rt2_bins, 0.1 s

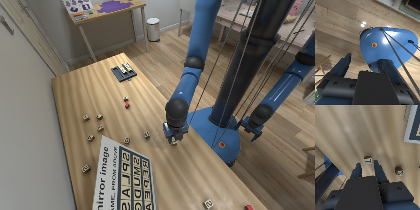R 533 -29 843, -1 -1 -100, 85 -53 0, 38. L 134 211 625, 0 0 -100, -8 -100 0, 94. Base. Camera 777 141 1448, -43 -47 -77, -68 73 -6

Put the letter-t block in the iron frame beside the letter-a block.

0 129 128 124 128 128 128 151 128 128 128 128 128 128 0 128 128 128
